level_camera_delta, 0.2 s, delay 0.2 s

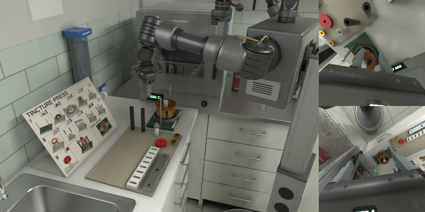R 271 264 1187, 0 100 0, -60 0 -80, 110. L -65 559 1232, 0 100 1, -45 0 89, 40. Base. Camera 1650, 0 46 89, 100 0 0

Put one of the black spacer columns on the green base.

R500500500 L449495448499502500500 B500500500
